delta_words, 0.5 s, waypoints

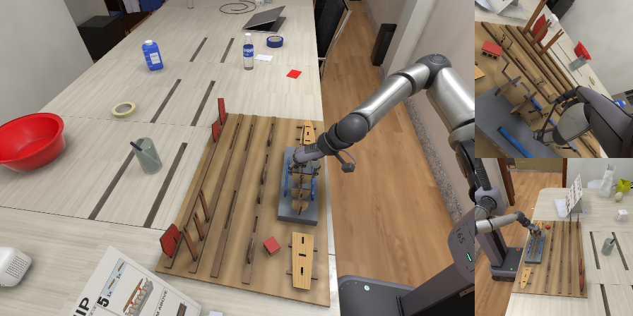R 164 591 484, 1 100 0, -98 1 20, 35, tips 13 7 104, 13 71 105, 5 38 53, -9 36 47. Base. Camera 711, -4 73 69, 100 5 0

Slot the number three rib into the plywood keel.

R right 1 down 15 away 1 cw 1 close 15t500512499i501489499m500500500r500499501 B500501500
